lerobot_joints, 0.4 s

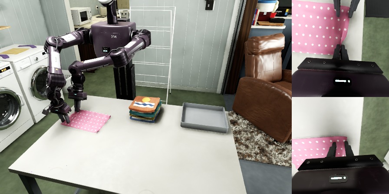R joints 94 11 -127 54 -66 30 -38, 583 -157 817, -14 2 -99, -11 -99 0, 27. L joints 81 -12 -103 73 -74 -30 169, 472 -142 821, 41 -1 -91, -10 -99 -3, 4. Torso joints 705. Base. Camera 1370 522 1513, -84 -19 -51, -21 98 -1
{"right_j1.pos": 93.9, "right_j2.pos": 11.3, "right_j3.pos": -127.4, "right_j4.pos": 54.3, "right_j5.pos": -66.3, "right_j6.pos": 29.9, "right_j7.pos": -38.4, "right_grip.pos": 25, "left_j1.pos": 80.9, "left_j2.pos": -12.4, "left_j3.pos": -103.1, "left_j4.pos": 73.1, "left_j5.pos": -74.0, "left_j6.pos": -29.6, "left_j7.pos": 169.0, "left_grip.pos": 4, "t1.pos": 704.8, "forward.pos": 0.0, "left.pos": 0.0, "turn_left.pos": 0.0}

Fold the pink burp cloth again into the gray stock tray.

{"right_j1.pos": 93.5, "right_j2.pos": 11.4, "right_j3.pos": -127.4, "right_j4.pos": 54.1, "right_j5.pos": -66.0, "right_j6.pos": 29.8, "right_j7.pos": -38.5, "right_grip.pos": 15, "left_j1.pos": 80.9, "left_j2.pos": -12.4, "left_j3.pos": -103.1, "left_j4.pos": 73.0, "left_j5.pos": -73.9, "left_j6.pos": -29.5, "left_j7.pos": 169.0, "left_grip.pos": 0, "t1.pos": 704.7, "forward.pos": 0.0, "left.pos": 0.1, "turn_left.pos": 0.0}
